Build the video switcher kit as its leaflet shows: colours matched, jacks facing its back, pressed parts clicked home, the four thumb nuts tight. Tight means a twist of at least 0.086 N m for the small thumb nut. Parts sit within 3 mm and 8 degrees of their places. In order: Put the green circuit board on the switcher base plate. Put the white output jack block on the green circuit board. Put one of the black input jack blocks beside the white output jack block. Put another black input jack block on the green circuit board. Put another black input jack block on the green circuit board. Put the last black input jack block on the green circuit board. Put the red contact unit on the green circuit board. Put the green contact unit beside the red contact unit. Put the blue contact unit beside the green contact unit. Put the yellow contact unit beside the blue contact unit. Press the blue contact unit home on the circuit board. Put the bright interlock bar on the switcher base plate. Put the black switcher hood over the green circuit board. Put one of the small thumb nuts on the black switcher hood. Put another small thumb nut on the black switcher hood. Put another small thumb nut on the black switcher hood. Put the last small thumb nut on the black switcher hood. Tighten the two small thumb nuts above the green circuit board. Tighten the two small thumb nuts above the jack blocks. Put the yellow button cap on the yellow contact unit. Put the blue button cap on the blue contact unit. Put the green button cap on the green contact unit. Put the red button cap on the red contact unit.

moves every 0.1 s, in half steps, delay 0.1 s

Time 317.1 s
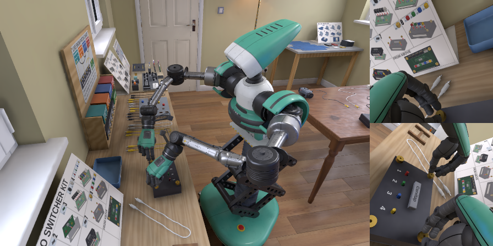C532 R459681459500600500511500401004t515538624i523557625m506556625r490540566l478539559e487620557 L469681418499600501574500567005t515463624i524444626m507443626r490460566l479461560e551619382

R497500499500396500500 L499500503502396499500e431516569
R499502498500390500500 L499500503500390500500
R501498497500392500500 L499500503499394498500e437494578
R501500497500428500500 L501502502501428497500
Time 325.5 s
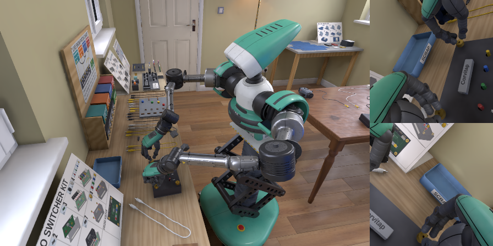C532 R460681459500600501412501452004t515537624i524556625m506557625r490540566l479539559e487618557 L470681418500600499590499457005t515463624i524444625m507443625r490460566l479461560e564605374

R499498503497432499500 L499498503503432501500e486472512
R497500502498434501500 L499500503500432500500
R496500501498430501500 L497498502500428500500
R496500501499424498500 L497498502500422500500e464500522
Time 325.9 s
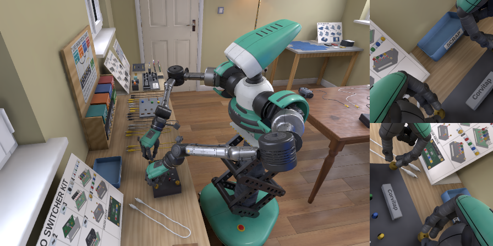C532 R460681460500600501445501416004t515537624i524556625m506557625r490540566l479539559e488617562 L470681418500600500600500504005t515463624i524444625m507443625r490460566l479461560e561602376

R496498501499420498500 L498500501500418500500
R497498499498418501500 L499500503500416500500e445496540
R497500499498416501500 L499502503499416498500
R497498499500410500500e494546449 L496500501499410498500
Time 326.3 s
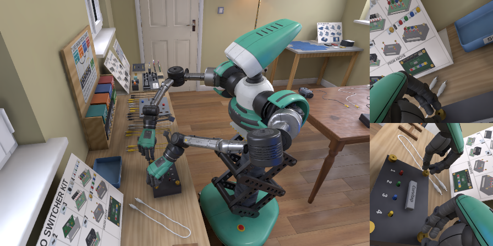C532 R459681460500600501501501400004t515537624i524556625m506557625r490540566l479539559e488621559 L470681419499600501581500559005t515463624i524444625m507443625r490460566l479461560e551602383

R497498499500398500500 L497500502502398499500
R499502498500390500500 L497500502502388499500e432522574
R501502497500386500500 L498500501501384497500
R501500497500406500500 L499500503501406497500
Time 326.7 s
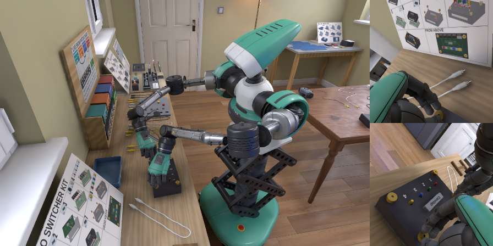C532 R459681460500600500561500421004t515537624i524556625m506557625r490540566l479539559e486626546 L469681419499600500529500596005t515463624i524444625m507443625r490460566l479461560e541605393

R502500499502450499500 L503502505501450497500
R500498500503484501500 L504500502501484497500
hold
hold
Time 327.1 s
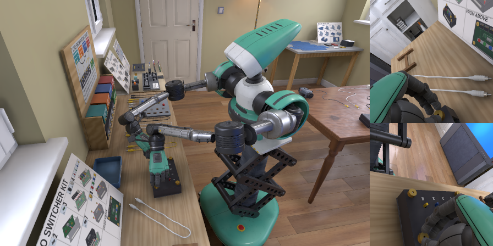C532 R459680459501600499589499454004t515537624i524556625m506557625r490540566l479539559e487626531 L469681419500600500486500599005t515463624i524444625m507443625r490460566l479461560e535609401

hold
hold
hold
R498500501
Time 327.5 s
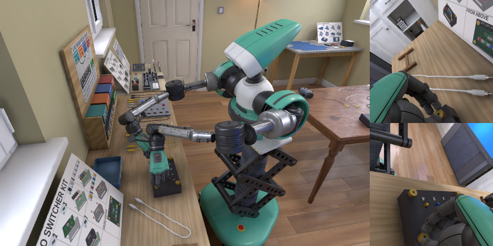C532 R459681459501600500588499453004t515537624i524556625m506557625r490540566l479539559e487626531 L469681419500600500486500599005t515463624i524444625m507443625r490460566l479461560e535609401

hold
R500500500
hold
R500502500500502500500 L500500500500502500500
R500512500500516500500 L500510500500516500500
R500524500500534500500e495510542 L500522500500534500500
R501520502500566500500e495508581 L502520499500566500500e526484460
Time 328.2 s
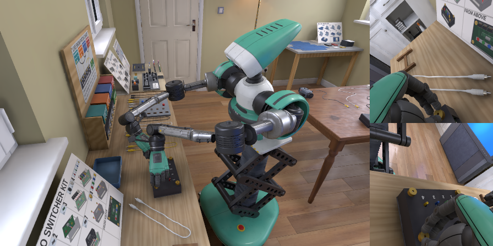C532 R459682459501600500586499449004t515537624i524556625m506557625r490540566l479539559e487627532 L468682419500600500491500600005t515463624i524444625m507443625r490460566l479461560e535609401

R499514503501594502500e500506609 L503512501500594500500m500499501e545472442
R498512504500606500500i500501500m500504503e507498612 L503510501500606500500m500497502e558474433
R498512504499606498500m500504503e511488597 L503508501500606500500e563482432
R498512504499600498500t500500501m500505504e510478574 L503508498500598500500m500494504e563488440
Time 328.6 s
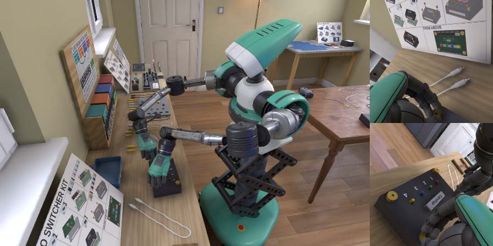C532 R459683459500600500534500406003t515537624i524556625m506554623r490540566l479539559e487625555 L469683419500600500556500583003t515463624i524443625m506448623r490460566l479461560e546603387

R499512503501590497500 L502508496500590500500m500493504e560494449
R499512503501582497500m500506504e506484530 L502508496499584498500i499500500m500492505e554498458
R499512503501580497500i500501501m501506504 L501508494499582498500m500491505e548502464
R501514502501582497500m501507504 L501510494500582500500i499501500m500490505e541492474
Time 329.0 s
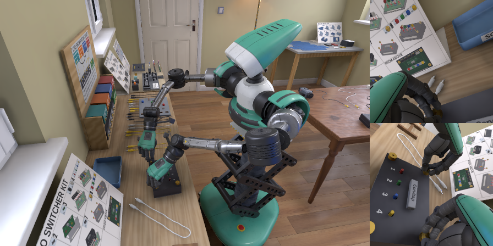C532 R459683459500600500471500404003t515537625i524556625m506554624r490540566l479539559e489621563 L470683419500600499595500532003t515463624i524443625m506447623r490460566l479461560e557602378

R500514500502580499500 L501510494502580499500m501490505e527484486
R500514500502572499500i500499500m500507505 L501510494502572499500m501489506
R500514500502566499500m500507504 L499510496500564500500m501489506
R500514500501562497500m500508504 L497510495500560500500i500502500m501488506
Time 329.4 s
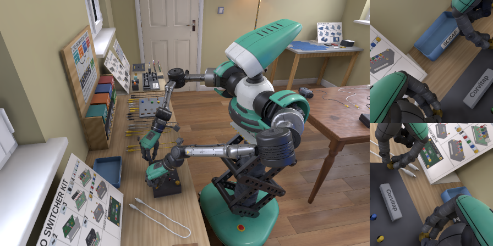C532 R460682459500600499425499433004t515537625i524557626m506555625r490540566l479539559e488622559 L470683418500600500597500477004t515463624i523443626m506446624r490460566l479461560e562600376

R500514500501562497500 L497510495499560498500m501488506e510560486
R500516500503568498500m501508504 L497510495499566498500m501487506e508586487
R498516501503572498500m501508504 L498510494502572499500m501487506e494590499
R498516501502580496500 L497512495502580499500i500500499m501487505e479584515
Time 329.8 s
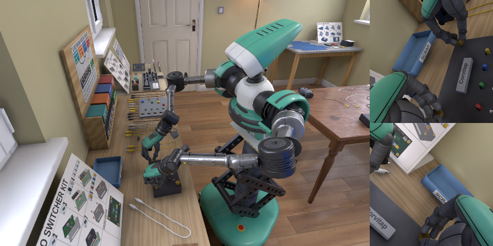C532 R460682459499600499403499475004t515537625i524556626m506556625r490540566l479539559e486624549 L470683418500600499577500436004t515463624i523444626m506445625r490460566l479461560e562614374

R497516499502594496500 L495512496499594498500m501487505e452568536
R497516499502608496500 L495512496499606498500i500501499m501487505e425544557
R499516498502614496500m500509505e513518396 L494512499501614497500e406522579
R502514499501596497500e512490412 L496508501501596497500e415508578
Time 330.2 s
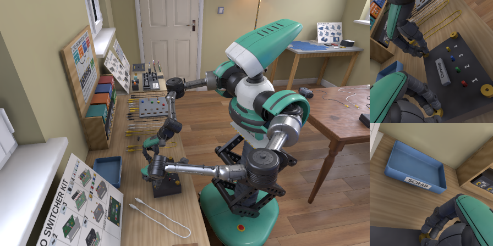C532 R459682458500600499410500543004t515537625i524556626m506556624r490540566l479539559e488627530 L469683417499600499518500402005t515463624i524442626m506443625r490460566l479461560e549623385

R502500499502540499500e500462461 L497498502501540497500
R501492502502478499500 L499488503501480497500
R499492503500428500500e486466561 L503490501499430498500
R501496504500402500500e487476587 L504494502500402500500m500499500
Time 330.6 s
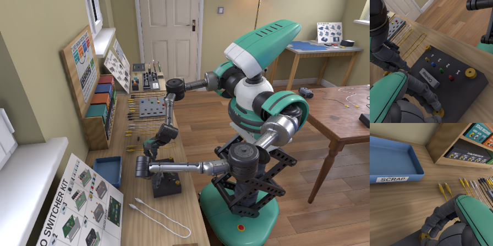C532 R459681458500600500417500556007t515537625i524556626m506562629r490540566l479539559e486621531 L469682417500600500503500400009t515463624i524444625m507434630r490460566l479461560e550623384

R503496505500396500500m500495497 L505494504501396502500i500499500m499509496
R503500505500400500500m500493496 L504496502503400501500m499510496e566470455
R499498503498410501500m500493496 L501498502503410501500m499508497
R499500503498418501500 L501500502501418502500
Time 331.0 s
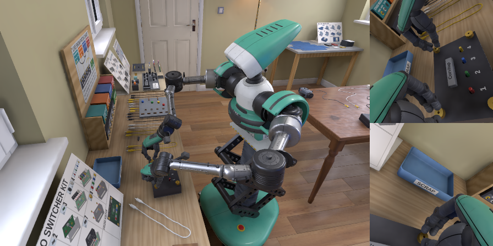C532 R460681459501600500400501495006t515537625i524556626m506560627r490540566l479539559e485618545 L470681417501600499562499422006t515463624i524444625m506440627r490460566l479461560e561619375

R499500503498422501500 L501500504501424502500
R499498503498424501500e509490552 L501498504501426502500e506464498
R499498503500426500500 L501500504501426502500
R499500503500426500500 L501500504501426502500
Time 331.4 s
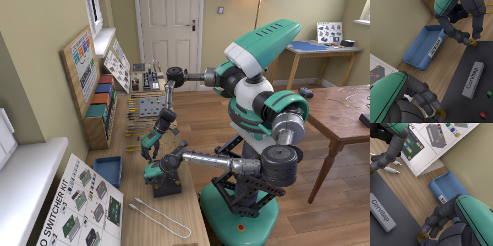C532 R460681459501600500419501442004t515537625i524556626m507557625r490540566l479539559e487617558 L470681418501600500595499468005t515463624i524443625m506443626r490460566l479461560e565612372

R498500501500424500500 L499500503500424500500e475498513
R496500501498424501500 L497500499500422500500
R494498502497422499500 L496500501500420500500
R496498501499420498500 L497500502502418499500e448502534
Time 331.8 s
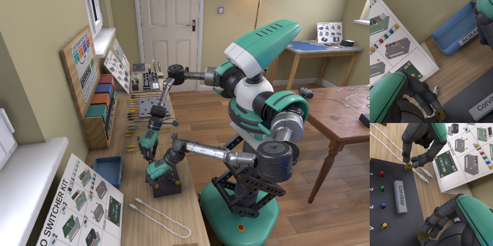C532 R460681459500600501461501408004t515537625i524556626m507557625r490540566l479539559e488616562 L470681418500600500598500522005t515463624i524443625m506443626r490460566l479461560e561611375

R497498499498418501500e498544472 L499498503500416500500
R497500499498414501500 L498500501499412498500
R498502501500402500500 L498500501501402497500
R499502498500390500500 L498502501501392497500e428520572
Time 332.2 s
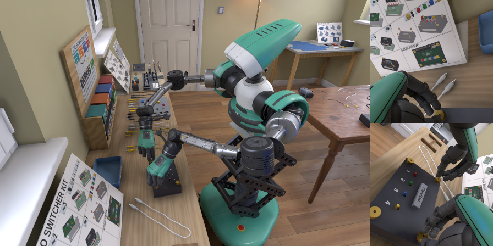C532 R459681460500600500520500402004t515537625i524556626m507557625r490540566l479539559e487623557 L469681418499600500568501574005t515463624i524443625m506443626r490460566l479461560e550611383

R498500497500386500500 L498502501501386497500
R501502497500400500500 L499504503501398497500
R502512499502454499500 L502514503501454497500
R503522501503516501500 L504522502501516497500e502502496
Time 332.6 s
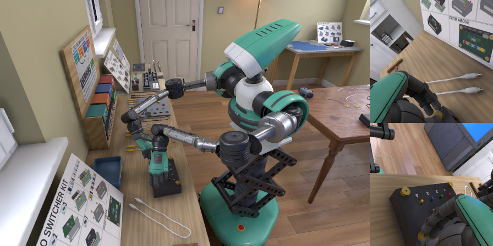C532 R459682459501600499585498448004t515537625i524556626m507557625r490540566l479539559e487627533 L468681419499600500493500600005t515463624i524443625m506443626r490460566l479461560e537618398

R499516503504568502500 L504516499499568498500e529484458
R499514506503598501500m500502502 L504512502499598498500e552488435
R499512506502608499500t500501499i500502499 L506510501499608498500m501497502e565492426
R499512506500608500500i500502500m500503503 L504510499499606498500e570492429
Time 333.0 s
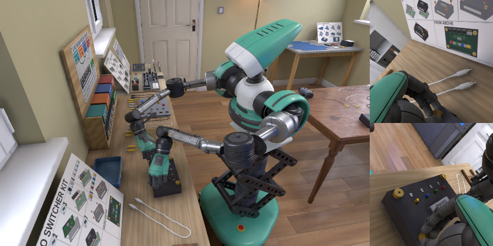C532 R459683459500600500557500418004t515536625i524555626m506555623r490540566l479539559e487628546 L469683419499600500534501594003t515463624i524443625m506447623r490460566l479461560e542615390

R501512504500598500500 L503508498499598498500m501494503e567492442
R501512504501588497500 L503508498499588498500m501492504e562492452
R501514502501582497500m500504503 L502508496500584500500e556494461
R501514502502582499500m500504504e504492512 L502508496502582499500m500491504
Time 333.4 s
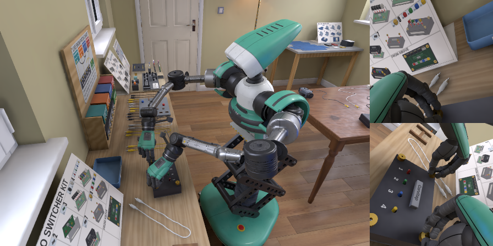C532 R459683459500600500482500402003t515537624i524557626m506555624r490540566l479539559e488622562 L469683419500600499590501543003t515463624i524443625m506447623r490460566l479461560e558612377

R501514502502582499500m500505504 L501508494501582497500i500501501m500491505
R501514502501580497500i500499499 L501510494499580498500m500490505
R500514500499578498500i500499500m501506504 L501510494500576500500
R500514500500574500500m501507504 L498510494502574499500m501490505
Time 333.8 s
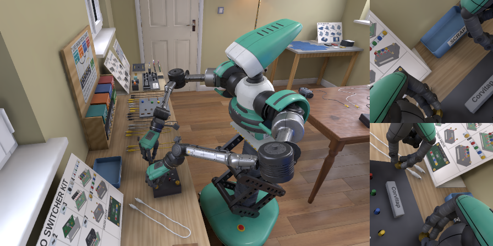C532 R459683459500600500431500427003t515537624i524557625m506554624r490540566l479539559e488623560 L470683418500600499599500486004t515463624i524443626m506446624r490460566l479461560e564611373

R500514500502574499500e491510455 L498510494500572500500i500501499m501490505
R502514499501574497500m500508504e490508444 L497510495500574500500m501489505
R501514497501576497500e491512438 L497510495499576498500m501489505
R499514498501580497500m500509505e495516430 L497510495499580498500
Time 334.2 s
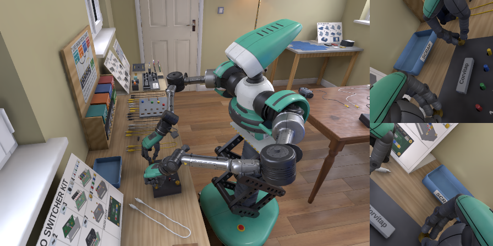C532 R460683459500600499404500473003t515537624i524556626m506555624r490540566l479539559e486625550 L470683418500600499578500438004t515463624i524444625m506445624r490460566l479461560e563616374

R499516498501592497500m501509505e501520417 L495512496501592497500m501489505
R499516498501602497500e507524405 L495512496502604499500
R499516498501610497500e513524399 L494512499502610499500i499502499m501489505
R501514497502604499500m501510505e514498405 L496510501501604497500
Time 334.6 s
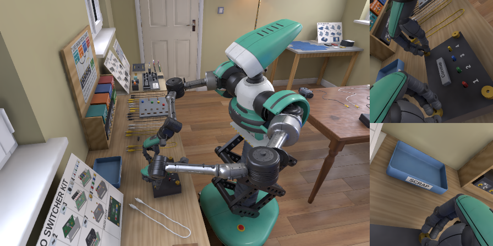C532 R460682459500600499405501530003t515537624i524556626m506555624r490540566l479539559e487627537 L470683417499600499531499405005t515463624i524443626m506444625r490460566l479461560e554620380

R501502497502552499500e504466449 L497498502501554497500m500489506
R499492498500490500500e492456503 L499486503500492500500
R498490501498436501500m500510505e484464555 L503488501500436500500
R499494503499404503500e485470583 L503494501500404500500i500500501m500497501
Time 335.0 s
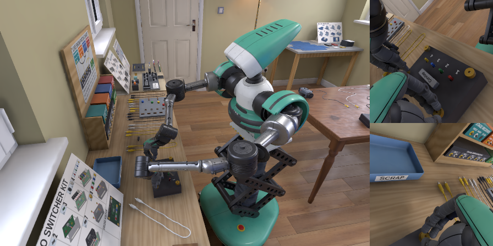C532 R460681458501600500419501559006t515537624i524556626m507561628r490540566l479539559e486621530 L469681417500600500500500400008t515463624i523444625m506435630r490460566l479461560e549621384

R501496504499392503500m500496498 L504496502503392501500i500499500m500507496
R502496503498394501500m500492496 L503496505503394501500i500499500m500509495
R502498503498406501500m500492496 L502496503502406503500m500508496e547460470
R498498501498420501500 L501498504502420503500
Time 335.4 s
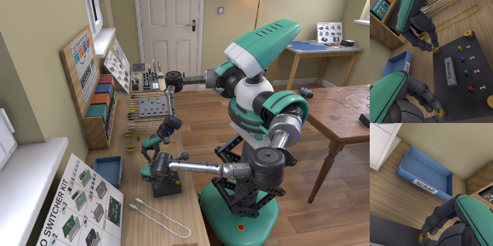C532 R460681459501600501401501488005t515537624i524556626m507559627r490540566l479539559e486618549 L470681417501600499568498427006t515463624i523444625m506441626r490460566l479461560e563615374

R498498501498426501500 L502498503501428502500
R498498501497430499500 L502500503503430501500e501460502
R499498503497430499500 L499500503503430501500
R498500501497430499500 L499500503500430500500
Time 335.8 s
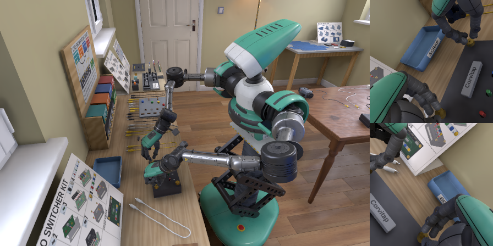C532 R460681459501600501417501444004t515537624i524556626m507557626r490540566l479539559e487617557 L470681418500600500594499465005t515463624i523444625m506443625r490460566l479461560e565608373

R498500501498430501500 L499500503500428500500e479492512
R498500501500428500500 L497498502501426502500
R497498502500424500500 L498498501500422500500
R496498501497422499500 L499500503500420500500e451502531
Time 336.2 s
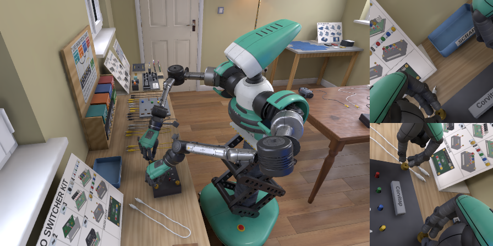C532 R460681460500600502463502407004t515537624i524556626m507557626r490540566l479539559e488617562 L470681418500600501597500523005t515463624i523444625m506444625r490460566l479461560e559607376

R497500499497418499500 L498500504500418500500
R497500499497416499500e497546463 L497500502499414498500
R497500499500406500500 L497500502501406497500
R497502499500396500500 L498500501501394497500e430514568
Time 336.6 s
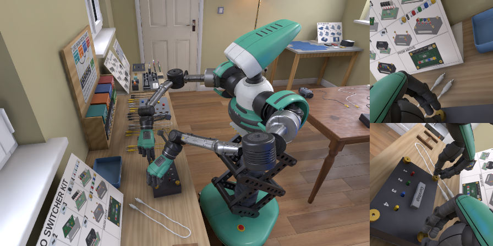C532 R459681460500600500514500401004t515537624i524556626m507557626r490540566l479539559e488622558 L469681418499600500573500569005t515463624i523444625m506444625r490460566l479461560e551607382

R499500498500388500500 L498502501501388497500
R501500497501388502500 L497500502501386497500
R501498497501418502500 L502500503501418497500e459522557
R502498499501462502500 L505500504501462497500
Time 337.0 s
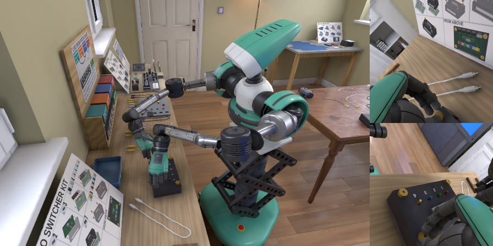C532 R459681459501600499579499439004t515537624i524556626m507557626r490540566l479539559e486627537 L468681418499600500503500600005t515463624i523444625m506444625r490460566l479461560e537612397

hold
hold
hold
L500502500
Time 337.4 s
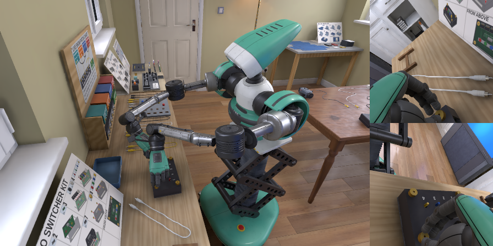C532 R459681459500600499588499453004t515537624i524556626m507557626r490540566l479539559e487626531 L469680419500600500486500599005t515463624i523444625m506444625r490460566l479461560e535612400

hold
L500502500
hold
R500500500
hold
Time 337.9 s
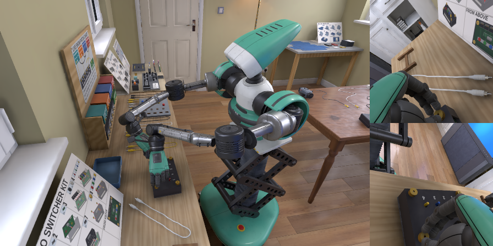C532 R459681459500600500588500453004t515537624i524556626m507557626r490540566l479539559e487626531 L468681419500600500486500599005t515463624i523444625m506444625r490460566l479461560e535613400

hold
R500512500500516500500 L502512499500516500500
R500524500500538500500e498510543 L502524499500538500500
R499520503500570500500e496508583 L503520501498570501500
R498514504500598500500e500504609 L504512502500598500500
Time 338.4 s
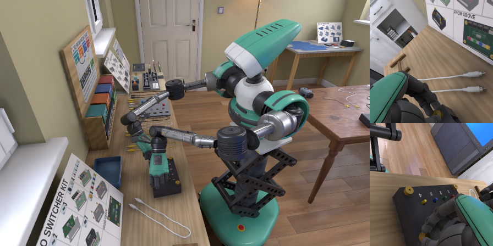C532 R459683459500600500573500431003t515537624i524556625m506554623r490540566l479539559e486627540 L469683418500600499513501599004t515463624i523444625m506446623r490460566l479461560e538612396

R498512504499608498500m500503502e507498612 L503510501500608500500t500497499
R498512504499606498500m500504503e509486594 L502510499500606500500t501493498i500502499m500499501r500500498l500500498
R498512504501598497500e509476569 L503510498500598500500t500492498i500503499m500499501r500500497l501500497
R499512503501588497500m500505504e507472546 L502510496499588498500t500493498
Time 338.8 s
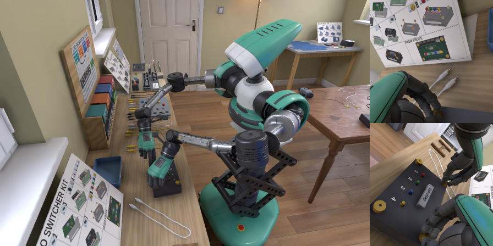C532 R459683459500600500506500400003t515537624i524556625m506554623r490540566l479539559e488624559 L469684419499600500578501563000t516459623i523444624m506448622r490460564l479461558e551608382

R499512503501582497500i500501500e506480530 L501510494499582498500r500500497l501499497
R501512502501582497500m500506504e503492515 L501510494500582500500t500498499r500500497
R501514502501582497500 L501510494502582499500t499499500l500500498e539494475
R500514500502580499500m500507504 L501510494501580497500t499501500i500501500m500497502r500499497l500500498e529482485
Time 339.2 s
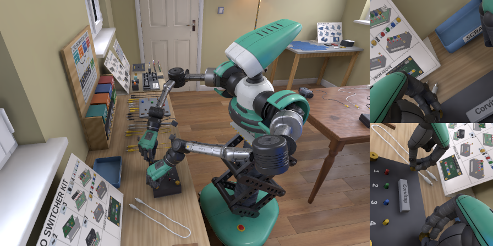C532 R460683459500600500449500414003t515537624i524557625m506554624r490540566l479539559e488621562 L470684418500600500600500508000t516457623i524445625m506448622r490460561l479460555e561606375

R500514500502574499500 L501510494500572500500e513490494
R498512501502568499500i500499500 L499510496500566500500r499499499l500499499
R498514501502564499500m501508505 L498510494500564500500l500499500
R498514501502566499500 L498510494500566500500r500499501e503556493
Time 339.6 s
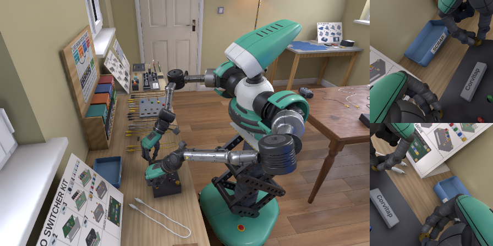C532 R460683459500600499414499449003t515537624i524556625m506555624r490540566l479539559e487622557 L470684418500600500591500459000t516458622i524445625m506448623r490459559l479460554e563606374

R500514500501570497500m501509505 L498510494499568498500e501578497
R500514500502574496500 L498510494499572498500e488580508
R499516498502582496500m501509505 L498510494500582500500e469568522
R497516499502596496500m500509505 L497510492502596499500
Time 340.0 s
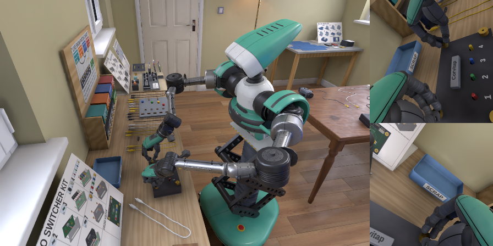C532 R460683459500600499400500493003t515537624i524556625m506555625r490540566l479539559e486624548 L470684418500600499564499423000t516458622i524445625m506448623r490458560l479459554e562617374

R499516498501606497500m500510505e509526401 L495510493501606497500
R500518500502612496500e514510398 L495510496499612498500
R500512500502586496500e510482420 L496504498499586498500t500499500m500499501r499500499
R500498500502528499500e500460471 L499492498499528498500
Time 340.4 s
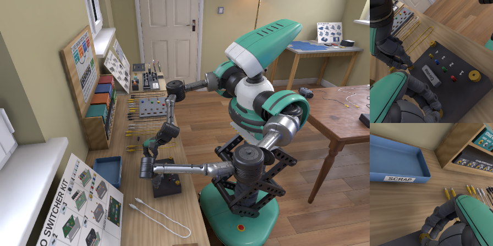C532 R459682458500600499422501563003t515537624i524556625m506556625r490540566l479539559e487627529 L469683418499600500495500400000t516458623i524444625m506448623r490458560l479459554e548624386

R501492502500466500500m501511505 L501486497499466498500
R501492502500420500500e485466566 L502486499500420500500t499506502i500499501m500497502r501503504l501503504
R502496503500400500500m501500500e487480587 L503492501500398500500t499506502
R502496503500398500500m500493497 L504496502503398501500
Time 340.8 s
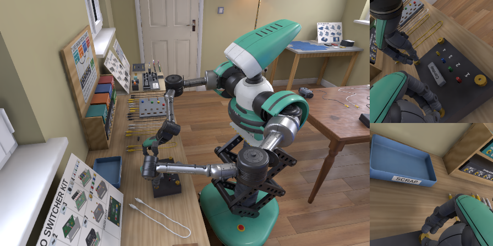C532 R459681458501600500404501527008t515537624i524556625m507565629r490540566l479539559e485619536 L469682417501600499534499406002t515461624i524444626m506444625r491461563l479462557e555622379

R501498504500402500500m499492496 L502498503501404502500r500500502l500500501e564468458
R499498503498412501500m499494497 L502500503501412502500l500499501
R499498503498420501500 L502498503502418503500
R501500504498422501500 L502500503503424501500r499499501e518466490
